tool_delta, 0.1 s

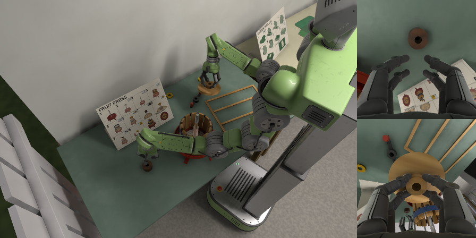R 179 1038 945, 0 97 -26, 84 -14 -52, 20, tips 20 -17 146, 18 19 146, -18 18 145, -18 -17 145. L -158 1167 568, -8 98 18, -99 -9 9, 30, tips 19 23 147, 18 -23 146, -18 -23 147, -18 23 147. Base. Camera 1220, 0 83 56, 100 0 0

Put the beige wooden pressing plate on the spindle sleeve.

R437499482500497496485t499514494i500480491m500481492r500520491 L500500500500500500501i500499501m500501500r500500500 B500500500
